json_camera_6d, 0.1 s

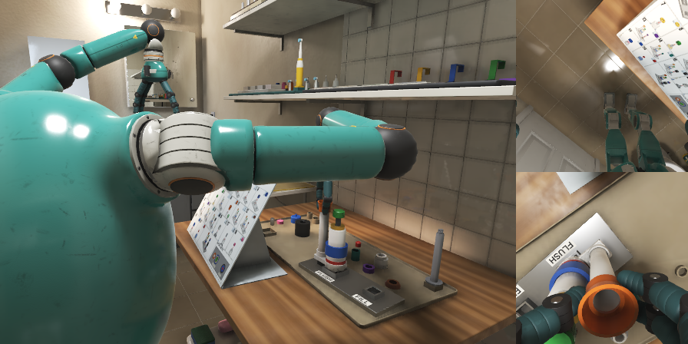R 183 96 895, -2 97 26, 9 -25 96, 22, tips 0 -19 144, 12 19 146, -12 22 145. L -328 -202 1054, -1 98 20, 93 8 -36, 126, tips 0 75 145, 12 -74 147, -12 -74 147. Base. Camera 463, 1 -98 -21
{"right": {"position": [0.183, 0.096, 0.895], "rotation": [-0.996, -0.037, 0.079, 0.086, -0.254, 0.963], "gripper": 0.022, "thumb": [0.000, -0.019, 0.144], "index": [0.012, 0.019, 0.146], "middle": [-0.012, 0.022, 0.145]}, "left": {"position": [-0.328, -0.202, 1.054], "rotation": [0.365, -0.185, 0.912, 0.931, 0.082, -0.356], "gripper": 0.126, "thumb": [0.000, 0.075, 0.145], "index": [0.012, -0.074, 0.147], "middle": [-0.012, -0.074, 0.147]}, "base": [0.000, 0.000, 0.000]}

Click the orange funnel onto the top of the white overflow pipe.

{"right": {"position": [0.184, 0.108, 0.895], "rotation": [-0.996, -0.039, 0.080, 0.087, -0.241, 0.967], "gripper": 0.007, "thumb": [0.000, 0.005, 0.133], "index": [0.012, -0.001, 0.138], "middle": [-0.012, 0.001, 0.139]}, "left": {"position": [-0.326, -0.204, 1.054], "rotation": [0.365, -0.187, 0.912, 0.931, 0.083, -0.356], "gripper": 0.126, "thumb": [0.000, 0.075, 0.145], "index": [0.012, -0.074, 0.147], "middle": [-0.012, -0.074, 0.147]}, "base": [0.000, 0.000, 0.000]}
